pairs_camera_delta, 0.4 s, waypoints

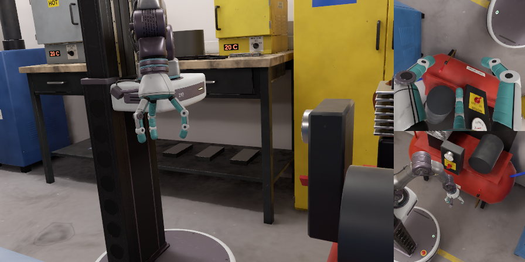R -77 8 777, 8 100 4, 62 -8 78, 83, tips 0 -51 123, 41 24 123, -41 24 123. Camera 998, -7 -97 -25

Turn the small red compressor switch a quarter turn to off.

position x=+78 y=+33 z=+14 rotation rx=-11.3 ry=+12.2 rz=-6.9 grip=-24 thumb thumb_x=+0 thumb_y=+12 thumb_z=+0 index index_x=-10 index_y=-5 index_z=+0 middle middle_x=+10 middle_y=-5 middle_z=+0
